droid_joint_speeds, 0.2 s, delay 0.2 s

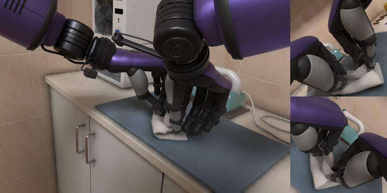R joints -56 136 57 122 55 -79 118, 782 -327 892, 16 4 -99, 84 -53 12, 0, tips 26 69 219, 37 91 221, 7 86 218, -22 88 213, -48 92 191. L joints 115 -1 -128 72 -133 -6 -109, 871 -284 899, 18 -41 -89, -36 82 -45, 0, tips 27 -68 218, 38 -92 221, 7 -93 220, -22 -88 213, -48 -92 192. Torso joints 337. Camera 169 -256 1204, 93 5 -37, 8 -99 7

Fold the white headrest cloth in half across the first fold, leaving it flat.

[0.00, 0.01, -0.01, 0.00, -0.01, -0.03, 0.02, 1.00, 0.000, 0.000, 0.000, 0.000, 0.000, 0.000, 0.000, 0.000, 0.000, 0.000, 0.000, 0.000, 0.000, 0.000, 0.000, 0.00, 0.00, 0.00, 0.01, 0.00, 0.01, 0.00, 1.00, 0.000, 0.000, 0.000, 0.000, 0.000, 0.000, 0.000, 0.000, 0.000, 0.000, 0.000, 0.000, 0.000, 0.000, 0.000, 0.000]
